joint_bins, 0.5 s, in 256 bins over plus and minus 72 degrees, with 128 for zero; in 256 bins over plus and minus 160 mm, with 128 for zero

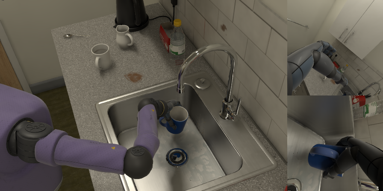R joints 75 82 -81 107 32 -53 30, 539 -532 114, 12 -54 -84, 99 14 5, 72, tips 18 -5 106, 26 83 108, 7 83 108. L joints 125 31 -44 128 67 -91 146, 366 34 626, 32 -92 -21, -95 -32 -6, 83, tips 17 11 104, 26 -92 107, 7 -92 107. Torso joints 254. Camera -290 -865 1147, 61 35 -71, 43 -90 -8

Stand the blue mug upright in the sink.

121 122 125 126 113 127 131 180 127 127 129 128 129 128 128 128 128 128 128 128 128 128 128 128 255 128 128 128 128 128 128 128 128 128 128
